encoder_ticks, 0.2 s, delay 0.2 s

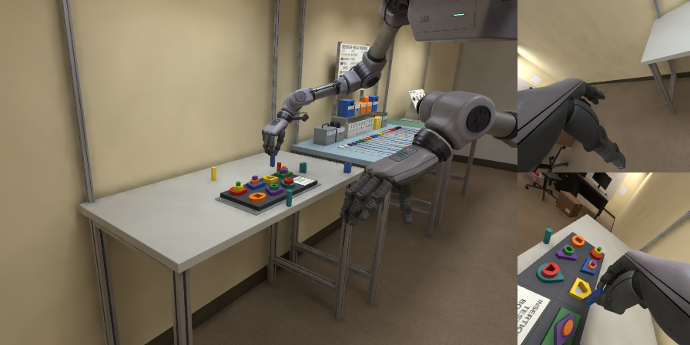R joints -16 41 93 64 -40 -38, 388 -452 980, 7 2 -100, 90 43 7, 7, tips 15 37 124, 22 60 125, 5 59 125, -12 43 56, -28 40 51. L joints -3 20 105 22 -58 -7, 493 357 1074, 12 3 -99, -98 18 -11, 96, tips 15 12 123, 26 -105 124, 5 -106 125, -16 -106 122, -40 -102 103. Torso joints 726. Base. Camera 885 846 1340, -30 -90 -31, -95 31 2
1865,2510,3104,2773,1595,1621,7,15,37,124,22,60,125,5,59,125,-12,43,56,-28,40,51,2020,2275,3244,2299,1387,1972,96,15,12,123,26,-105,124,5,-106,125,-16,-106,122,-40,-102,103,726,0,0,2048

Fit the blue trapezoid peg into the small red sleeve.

1967,2500,3032,2952,1342,1225,0,18,63,113,21,46,120,5,46,118,-12,43,56,-28,40,51,2019,2275,3244,2299,1387,1972,96,15,12,123,26,-105,124,5,-106,125,-16,-106,122,-40,-102,103,726,0,0,2048
